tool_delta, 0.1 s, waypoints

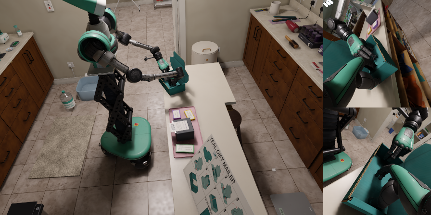R -1 1110 1408, 1 100 1, -40 0 92, 62, tips 15 7 124, 24 85 125, 6 83 125, -10 41 64, -22 40 58. L -62 1091 1545, 20 98 1, -40 8 91, 10, tips 13 -42 125, 23 -68 124, 6 -67 124, -10 -43 55, -22 -42 51. Base. Camera 2007, -6 68 73, 100 8 0

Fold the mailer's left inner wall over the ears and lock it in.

R501498514500501500499t500502500i500499501m500502500r500500500l500500500 L501498511500501501491t503488496i500500500m500500500r500500501l500500501 B500500500
